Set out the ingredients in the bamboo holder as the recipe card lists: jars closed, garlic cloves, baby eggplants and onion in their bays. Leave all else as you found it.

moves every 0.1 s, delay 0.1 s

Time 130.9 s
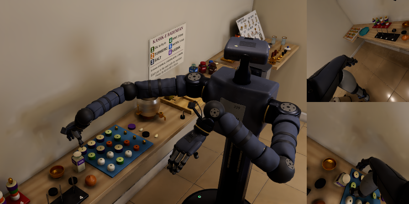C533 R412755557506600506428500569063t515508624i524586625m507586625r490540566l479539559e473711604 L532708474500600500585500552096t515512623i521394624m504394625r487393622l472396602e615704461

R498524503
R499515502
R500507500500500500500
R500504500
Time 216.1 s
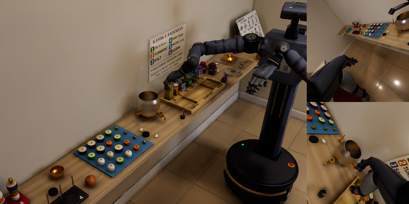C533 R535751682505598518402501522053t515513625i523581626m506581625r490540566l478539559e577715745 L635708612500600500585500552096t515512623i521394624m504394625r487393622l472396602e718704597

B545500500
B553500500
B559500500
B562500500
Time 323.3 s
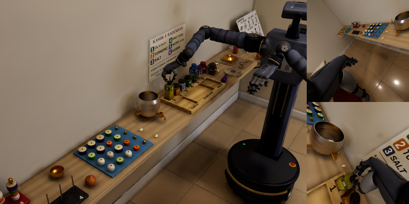C533 R531758722499600506400499509024t514527624i523566625m506566625r490540565l478540557e593701790 L637708613500600500586500551096t515512623i521394624m504394625r487393622l472396602e720704599

R501490501500500499500l501500502
R501480502i500499500
R501469501
R499467499501500500500t500493500i500506500m500507500
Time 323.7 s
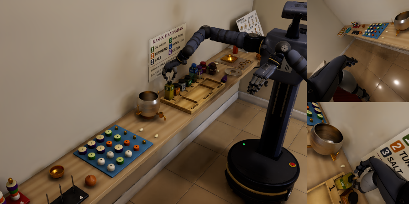C533 R531754723500600506400499509022t515528624i523566626m506566625r490540566l479539559e593701791 L637708613500600500586500551096t515512623i521394624m504394625r487393622l472396602e720704599

R493475496503500499500t500492500i500508500m500508500
R485491491505501499500
R474510487508501499500
R469523484511501498500
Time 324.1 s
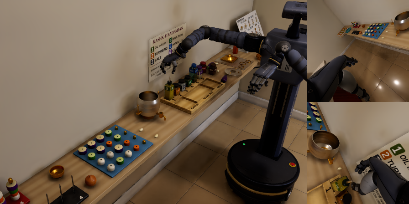C533 R528743721501600510400500510036t515522624i523572626m506573625r490540566l479540559e590700786 L637708613500600500586500551096t515512623i521394624m504394625r487393622l472396602e720704599

R470525484511502498500
R474521487509502499500
R482515491506501500500
R489509495504500500500
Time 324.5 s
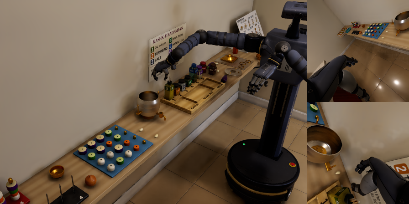C533 R515753715505597525401502512037t515521624i523573626m506573625r490540566l479540559e583702768 L637708613500600500586500551096t515512623i521394624m504394625r487393622l472396602e720704599

R494505498
R497502499501500500500
R499501499
hold
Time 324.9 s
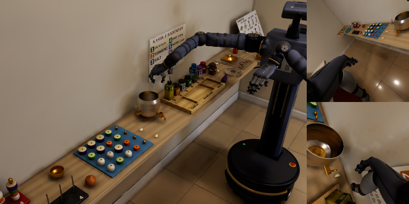C533 R512756714505596529401502512037t515521624i523573626m506573625r490540566l479540559e581703763 L637708613500600500586500551096t515512623i521394624m504394625r487393622l472396602e720704599

hold
hold
Rt500497501i500504501m500498499
Rt500489502i498513502m499485490
Rt500478501i495524501m499475474
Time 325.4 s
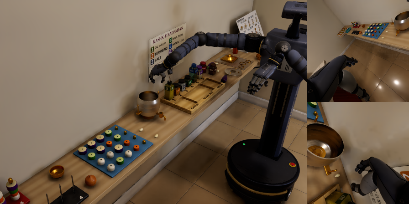C533 R512756714505596529401501512038t515520625i523574626m506573625r490540566l479540559e581703763 L637708613500600500586500551096t515512623i521394624m504394625r487393622l472396602e720704599

Rt500473498i493526497m500474460
Rt500478497i494518496m502486462
Rm501495480
Rm500500490
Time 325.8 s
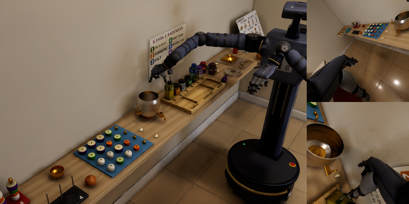C533 R512756714505596529401501512064t515493624i517600626m507544584r490540566l479540559e581703763 L637708613500600500586500551096t515512623i521394624m504394625r487393622l472396602e720704599

Rm500500496
hold
R500501500t500506502i500498501
R498510501t500515501i500489501
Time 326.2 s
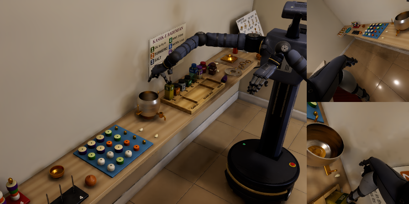C533 R512756714505596529401501512071t515488623i515605624m506544575r490540566l479540559e581703763 L637708613500600500586500551096t515512623i521394624m504394625r487393622l472396602e720704599

R496523502500500501500t500515501i500489501
R495536503t500511499i500487500
R493544504t500510499i500487500e499509493
R492544504t500513500i500487500
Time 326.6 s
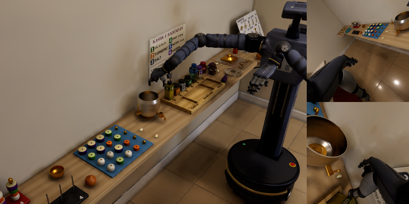C533 R510765715504596529401501512049t515504624i515593625m506544574r490540566l479540559e581706762 L637708613500600500586500551096t515512623i521394624m504394625r487393622l472396602e720704599

R493540504499500501500t500514500i500487500
R496532503t500504500i500497500
R497521502500500501500t501517498i501483498m500500498r500500498l500500499
R498512501t500501500i500496500m499500500r500499500l500499500
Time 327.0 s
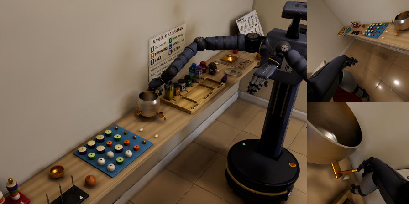C533 R507783716504596528401500513028t515517624i515578625m506544574r490540566l479540559e581710758 L637708613500600500586500551096t515512623i521394624m504394625r487393622l472396602e720704599

R499505500t500501500m500500501
R500502500i499504501m500500501r500500501
hold
hold
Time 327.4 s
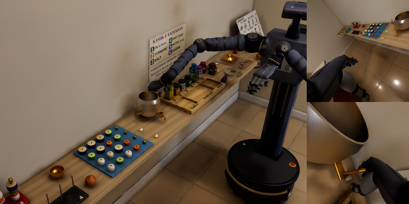C533 R507787716503596529401500512023t515520624i516573625m506543574r490540566l478539559e581712757 L637708613500600500586500551096t515512623i521394624m504394625r487393622l472396602e720704599

hold
R500506501
R501513501
R501519500
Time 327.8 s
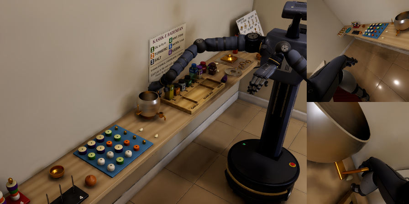C533 R507789717503596529401500513024t515520624i515574625m506543574r490540566l478539559e581712756 L637708613500600500586500551096t515512623i521394624m504394625r487393622l472396602e720704599

R500520500
R500515500
R500509500
R500504499
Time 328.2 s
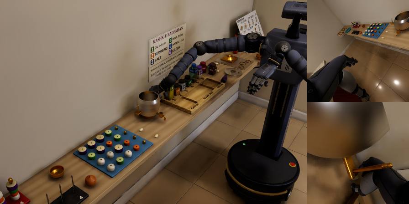C533 R507796717504596529401500513024t515520624i515574625m506543574r490540566l478539559e581716754 L637708613500600500586500551096t515512623i521394624m504394625r487393622l472396602e720704599

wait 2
Rt500504500i500496500
Ri500495500
Rt500504500i500495500
Rt500504501i500494500
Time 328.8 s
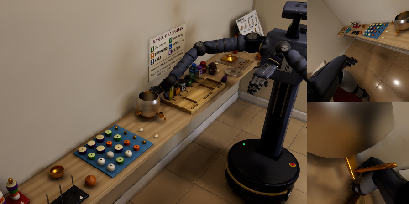C533 R507796716503596529401500512020t515523624i515571626m506543574r490540566l478539559e581716753 L637708613500600500586500551096t515512623i521394624m504394625r487393622l472396602e720704599

Ri500494500
Rt500504500i500494500
Rt500506500i500494500
R500501501t500506500i501494500
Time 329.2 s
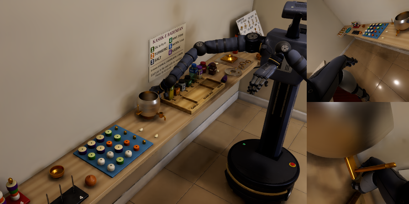C533 R507796716503596529401500512013t515526625i515565626m506543574r490540566l478539559e581716753 L637708613500600500586500551096t515512623i521394624m504394625r487393622l472396602e720704599

Rt500505500i501493500
Rt500506500i501493500
Rt500504499i500495499
Rt500508497i501491496m500500498r500500498l501501499
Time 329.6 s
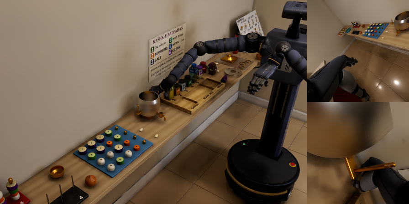C533 R507796717503596528401500512006t515531625i516561627m506543574r490540566l478539559e581716753 L637708613500600500586500551096t515512623i521394624m504394625r487393622l472396602e720704599

Rt501512496i502487495m500500497r500500497l501500497
Rt501512496m500500497l501500497
Rm500500497r500500497l501500497
Rm500500497r500500497l501501497
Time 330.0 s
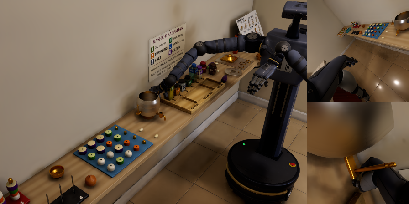C533 R507796717503596529401500512004t516533624i516559626m506544572r490540564l479539557e581716753 L637708613500600500586500551096t515512623i521394624m504394625r487393622l472396602e720704599

Rt500511497m500500497
Ri502487496m500500497r500500497l500500498
Rm500500497l500500498
R501499500m500500497r500501497l500500498
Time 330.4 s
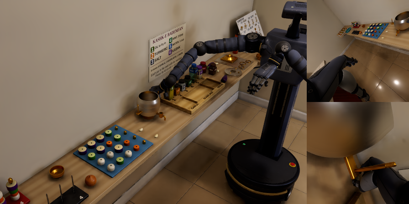C533 R507796717503596529401500512003t516533624i516559626m506544568r490540560l479540554e581716753 L637708613500600500586500551096t515512623i521394624m504394625r487393622l472396602e720704599

R502491500
R503479500t499509497i502489496m500500497r500501498l500501499
R507466499500501500500t499506499i501493498r500501499
R512458499t499504499i501494498m500500499r500502500l500501500
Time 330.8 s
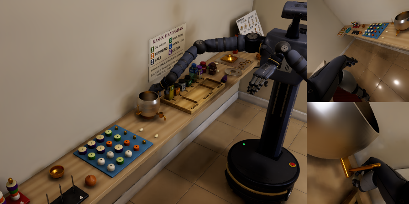C533 R508790717503596529401500513004t516532624i516559626m506544565r490541557l479540552e581714756 L637708613500600500586500551096t515512623i521394624m504394625r487393622l472396602e720704599

R514453499500501500500t499506499m500500501l500500501
R515451499t499508498i501492497
R516450499500502499500t500509498i502491497
R518451498500502499500t500510497i502490497m500501499r499500499l500501499
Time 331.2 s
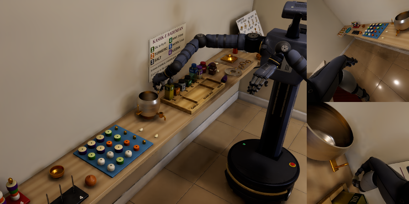C533 R514769716503596528401499514005t515532625i516559626m507544565r490542558l478541553e582707764 L637708613500600500586500551096t515512623i521394624m504394625r487393622l472396602e720704599

R521452497500502499500t501511497i502489497
R523455498500502499500t501512497i502488496m500501498
R525462498500502500500r500501499
R527472497501502500500
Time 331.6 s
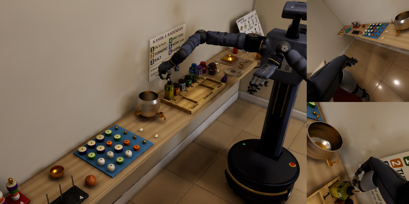C533 R524749715504596528401500517004t515533625i517559626m507545563r490542557l478542552e583702770 L637708613500600500586500551096t515512623i521394624m504394625r487393622l472396602e720704599

R531490497501503499500t500511496
R534509497500503499500
R533526496500503499500
R531538497500503499500t501510497i501490496l500500499
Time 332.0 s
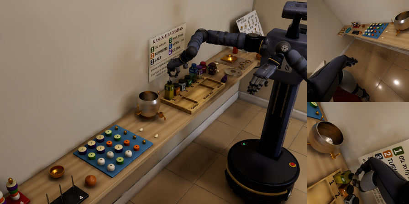C533 R538747714505596528402499521004t515533624i517558626m507545563r490543556l478542551e584701773 L637708613500600500586500551096t515512623i521394624m504394625r487393622l472396602e720704599

R529543497500503500500t500508498i500491497e499505499
R528544497500503500500t500505499i500494498m500499501l501500500
R528543497m500499502r500499501l501499502
R529544497500502499500r500499502
